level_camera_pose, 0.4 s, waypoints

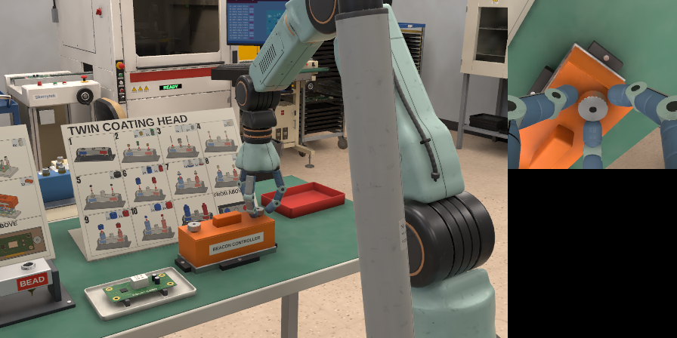R 8 440 1169, 0 100 0, 63 0 -77, 32, tips 0 -23 146, 21 12 146, -21 12 147. Base. Camera 1394, 0 29 96, 100 0 0
R502610542500600500563500423032t500500500i500500500m500500500 B500500500

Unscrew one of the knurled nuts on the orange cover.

R502610542500600500565500424023t500504500i497498500m505497499
